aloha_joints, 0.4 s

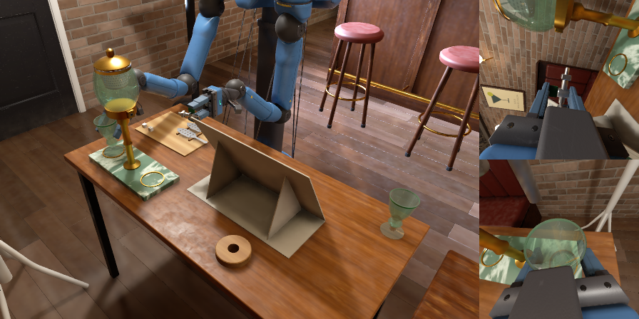R joints -12 31 91 4 -69 -4, 747 -65 849, 77 22 -60, 28 -96 1, 70. L joints -6 -3 136 -16 -44 -79, 574 205 965, 100 8 0, 0 1 -100, 38. Torso joints 477. Base. Camera 1250 1024 1551, -60 -54 -59, -68 73 2
[-0.108, -0.060, 2.381, -0.277, -0.770, -1.376, 0.40, -0.203, 0.533, 1.594, 0.063, -1.197, -0.076, 0.74, 0.477, 0.000, 0.000, 0.000]

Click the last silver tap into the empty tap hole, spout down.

[-0.109, -0.061, 2.382, -0.278, -0.770, -1.375, 0.28, -0.204, 0.530, 1.586, 0.061, -1.165, -0.079, 0.65, 0.477, 0.000, 0.000, 0.000]
